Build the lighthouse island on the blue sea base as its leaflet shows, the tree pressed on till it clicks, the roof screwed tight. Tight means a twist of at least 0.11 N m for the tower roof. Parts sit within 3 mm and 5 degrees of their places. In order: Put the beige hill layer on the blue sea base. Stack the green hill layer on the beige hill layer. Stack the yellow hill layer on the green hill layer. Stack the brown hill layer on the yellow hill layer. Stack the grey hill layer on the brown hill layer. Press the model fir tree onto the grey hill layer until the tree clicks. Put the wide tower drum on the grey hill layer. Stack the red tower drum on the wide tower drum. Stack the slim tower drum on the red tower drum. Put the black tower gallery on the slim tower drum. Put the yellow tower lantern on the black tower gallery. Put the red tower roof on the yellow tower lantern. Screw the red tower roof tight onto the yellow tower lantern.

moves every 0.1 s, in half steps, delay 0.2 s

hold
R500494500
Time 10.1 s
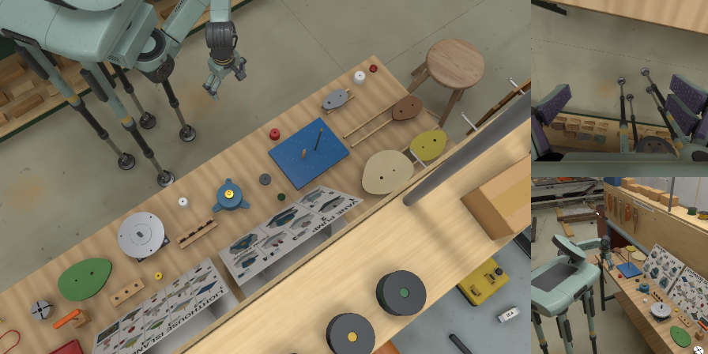C571 R471798435502600500429501429120e462769519

R500484500e500484500
R500476500e500474500
R500478500e500474500
R500490500
hold
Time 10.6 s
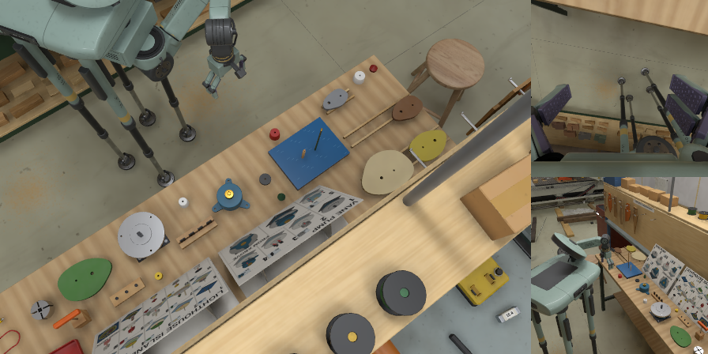C571 R471794435502600500429501429120e462766519

R500500500
hold
hold
B500501499
B501507496
B503516490
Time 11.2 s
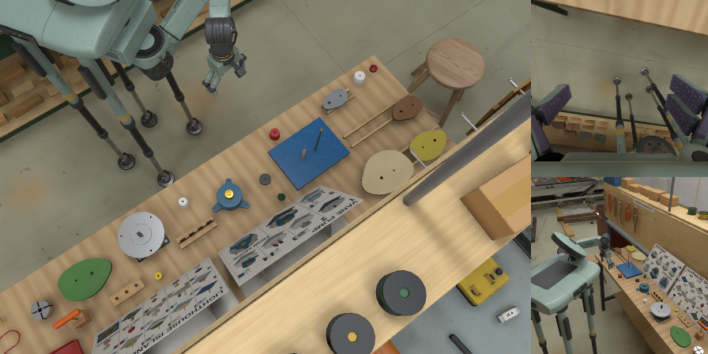C571 R471794435502600500429501429120e462765519

B505525484
B506529481
B506528482
B505521487
B502511493
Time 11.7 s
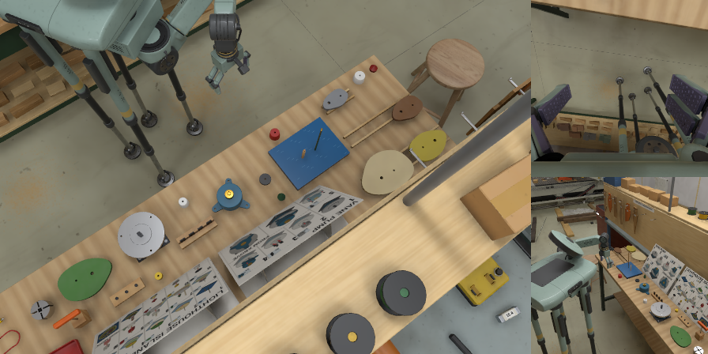C571 R475794439502600500426501433120e468765522

hold
hold
hold
hold
hold
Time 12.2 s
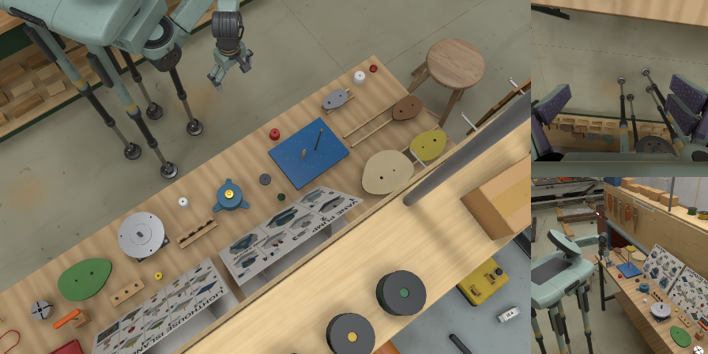C571 R476794440502600500425501434120e472765524

hold
R514506494498498500460
R534512487494494502460
R560520479490490502460
R580526475486486502460
R594530470480484502460
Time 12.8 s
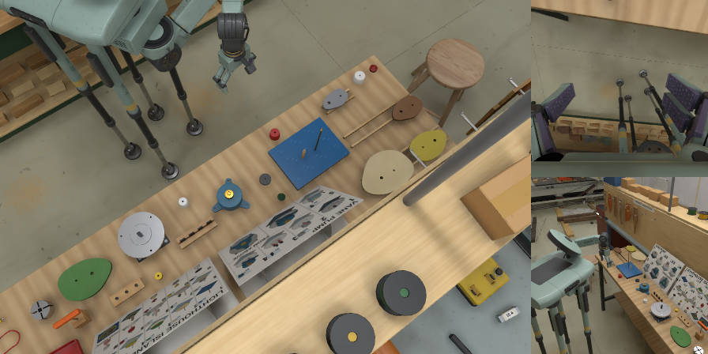C571 R480795438501600497427499432109e473766524

R603532468478480504464
R607532468476478504500
R608532470474476504500
R610530472472474504500
R610528472470474505500
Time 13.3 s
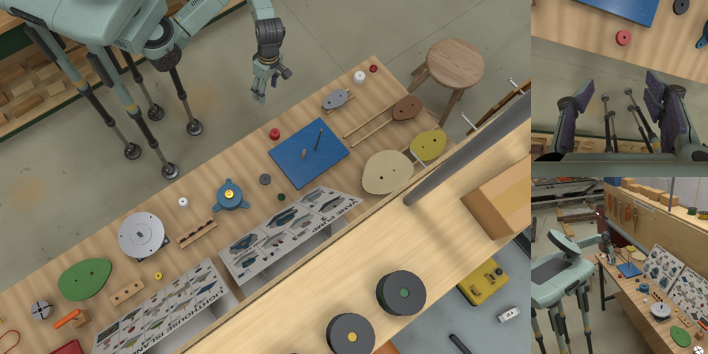C571 R505803431498598480439483422064e479775523

R612528470470472503500
R612528470468470503500
R610526472468470505500
R610526474466470507500
R608526472466470505500
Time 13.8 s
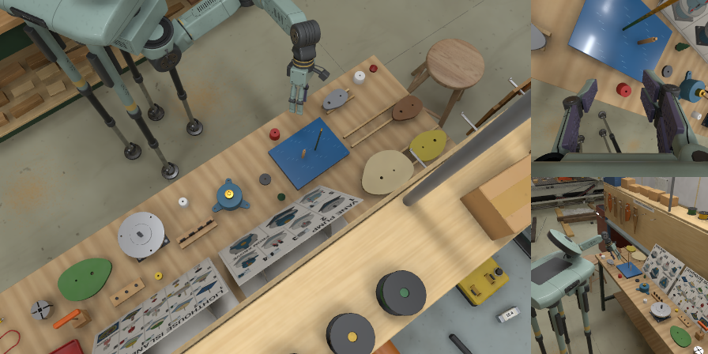C571 R534811423501590455461460417060e485787521

R610528470466468505500
R608526470466466505500
R608528470466466505500
R607528468464466507500
R605530466464466507500
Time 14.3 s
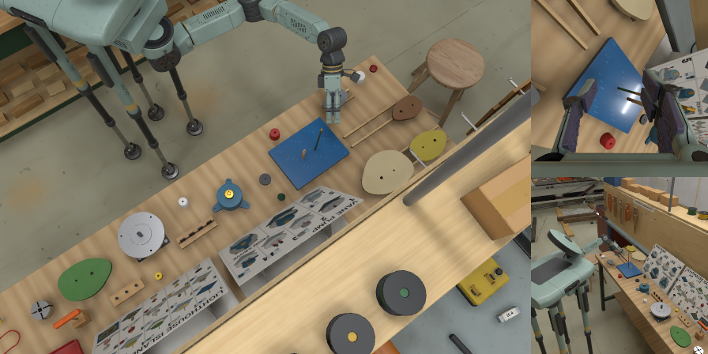C571 R562818416512573433486435426060e491801516

R605534462464466507500
R599536458464466505500
R591538454466466505500
R577536457470470505500
R557530463478478502500
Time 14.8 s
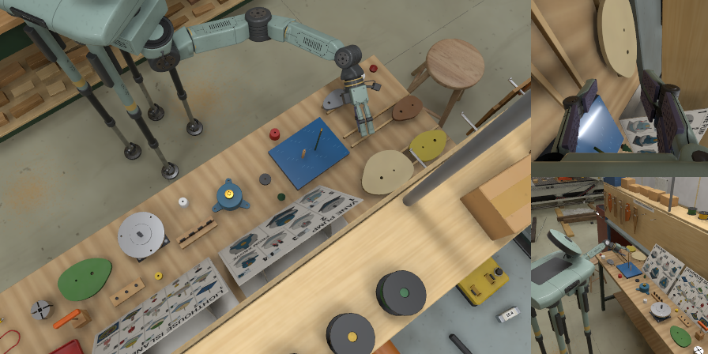C571 R588826407529552420509415449060e496815505

R536520475486486500500
R516508488492492500500
hold
hold
R500500500
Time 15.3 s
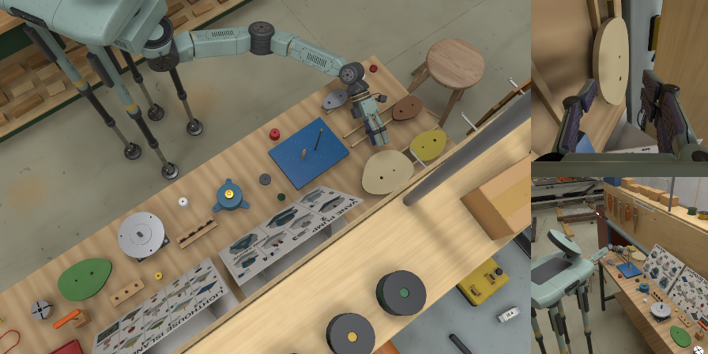C571 R599832400539541418518409463060e498822496

R500502498
R502512492
R504524486
R504532482500498498500
R504530480
R506524482
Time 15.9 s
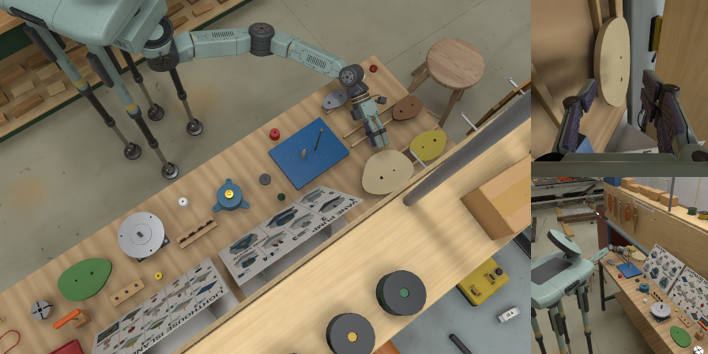C571 R599834399540541418518409463060e498824495

R508514486
R508506486
R508502482
R508498482
R508496484498500498500
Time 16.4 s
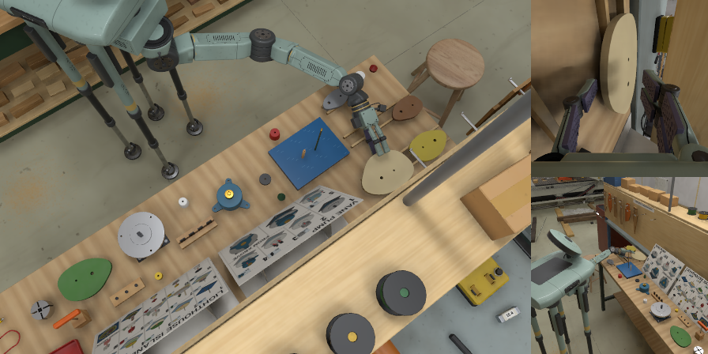C571 R601840394541540418517408464060e499826491

R506492488492500496500
R506490490486500494500
R506490488488500494500
R506494486492500496500
R508494482
